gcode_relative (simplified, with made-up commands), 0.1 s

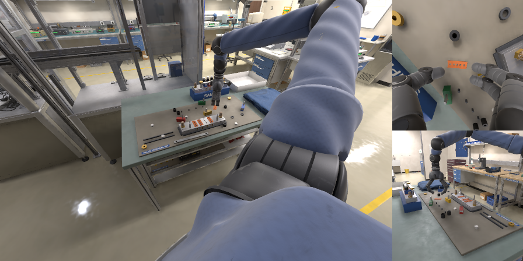R 560 -784 61, 0 0 -100, -52 86 1, 54, tips 0 -39 163, 15 38 165, -15 38 165. Base. Head -48 44. Camera 109 -71 585, 48 -53 -70, -74 -67 0

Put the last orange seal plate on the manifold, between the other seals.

G91 G1 X0.0 Y0.0 Z0.0 A0.0 B0.0 C0.0 S54.5
